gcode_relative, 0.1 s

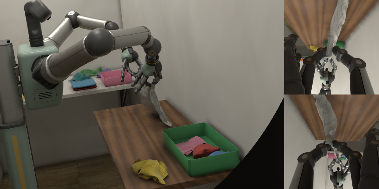R 534 -170 228, 9 55 -83, -100 3 -9, 0, tips 0 -10 146, 23 83 143, 0 7 148, -23 84 143. L 529 58 231, 6 -64 -76, 100 2 7, 0, tips 0 10 146, 23 -78 145, 0 -5 149, -23 -78 145. Base. Camera -3 -1859 686, 27 92 -27, 95 -30 -9

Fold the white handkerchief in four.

T1 G91 G1 X-9.3 Y0.1 Z-5.2 A0.0 B0.1 C0.3 S0.0
T2 G91 G1 X-9.2 Y0.0 Z-5.2 A0.3 B0.3 C0.1 S0.1
